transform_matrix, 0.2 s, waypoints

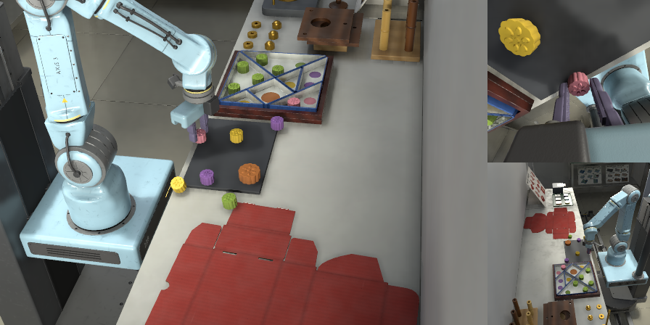R 311 94 31, 0 0 -100, -41 -91 0, 28. Camera 694 -1077 942, -19 75 -64, 98 20 -6
matrix: 0.912 -0.410 -0.003 0.311 -0.410 -0.912 0.003 0.094 -0.004 -0.002 -1.000 0.031; gripper: 0.028

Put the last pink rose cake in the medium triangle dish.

matrix: 0.912 -0.410 -0.003 0.312 -0.410 -0.912 0.003 0.095 -0.004 -0.001 -1.000 0.046; gripper: 0.027
